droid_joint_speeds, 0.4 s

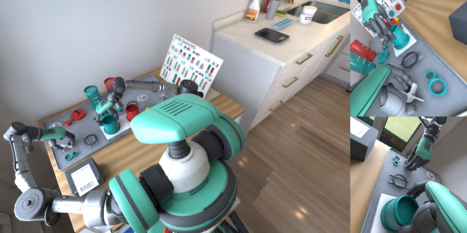R joints 112 15 -74 82 90 -69 -3, 568 116 83, 1 0 -100, 33 94 0, 65, tips 12 6 124, 25 85 125, 7 86 124, -10 42 57, -22 42 51. L joints 106 57 -74 63 120 -94 -80, 604 345 27, 1 -1 -100, -1 100 -1, 33, tips 15 -23 124, 24 -71 126, 6 -71 125, -10 -40 66, -22 -39 59. Torso joints 85. Base. Camera -116 193 786, 53 -39 -75, -61 -79 -2

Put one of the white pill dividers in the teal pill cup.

[0.27, -0.11, -0.30, 0.37, -0.93, -0.44, 2.43, 0.48, 0.000, 0.000, 0.000, 0.000, 0.000, 0.000, 0.000, 0.000, 0.000, 0.000, 0.000, 0.000, 0.000, 0.000, 0.000, 0.00, 0.00, 0.00, 0.01, 0.00, 0.00, 0.00, 0.65, 0.000, 0.000, 0.000, 0.000, 0.000, 0.000, 0.000, 0.000, 0.000, 0.000, 0.000, 0.000, 0.000, 0.000, 0.000, 0.000, 0.000, 0.000, 0.000]
